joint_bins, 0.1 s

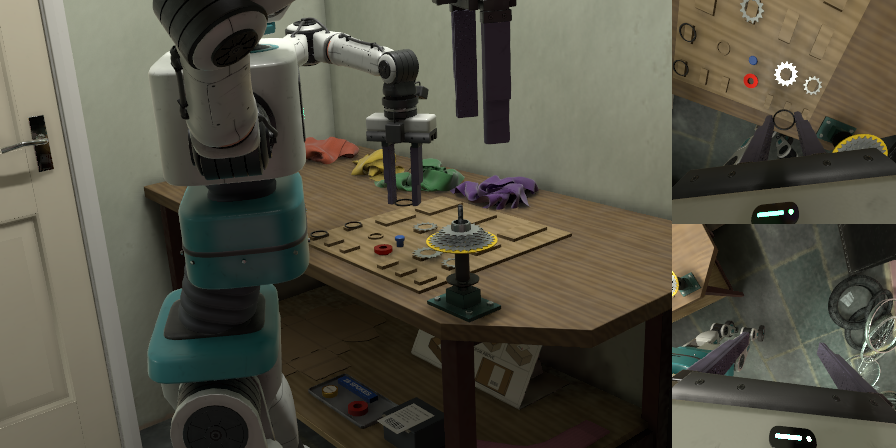R joints 0 123 27 93 -53 112 -162, 333 -425 460, 0 0 -100, 0 -100 0, 128. L joints 107 69 -109 131 93 -84 122, 335 276 161, -1 1 -100, 88 -47 -1, 40. Torso joints 395. Base. Camera 136 -1299 650, 4 95 -32, 99 -6 -8

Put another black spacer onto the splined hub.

128 128 128 128 128 128 128 255 128 111 134 122 135 127 138 60 128 128 128 128
